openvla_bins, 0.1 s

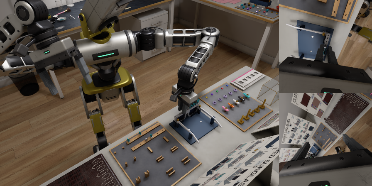R -198 -23 593, 35 87 34, -92 25 30, 110. L 199 77 964, 5 75 66, -57 -53 63, 14. Base. Camera 799, -5 -75 -66

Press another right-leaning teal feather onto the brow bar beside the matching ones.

128 128 128 128 128 128 255 127 122 122 128 128 128 33 128 128 128
